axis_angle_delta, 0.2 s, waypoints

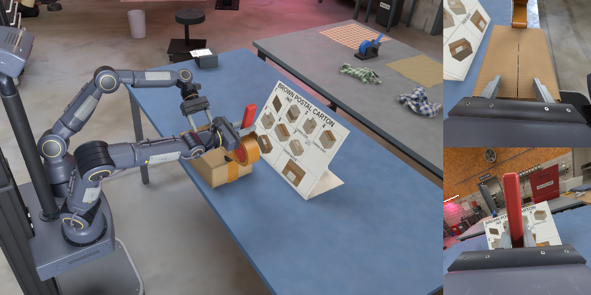R 641 -328 300, 100 3 0, 3 -97 -25, 22. L 619 -26 119, 0 -78 -63, -100 0 0, 69. Base. Camera -16 -1264 1083, 40 68 -61, 87 -50 1

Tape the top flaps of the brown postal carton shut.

right position: -0.1 0.8 0.2; rotation: -1.00 0.06 -0.02 1.2; gripper: 0.0
left position: 0.0 0.0 -1.0; rotation: 0.99 -0.11 -0.01 1.2
base: 0.0 0.0 0.0
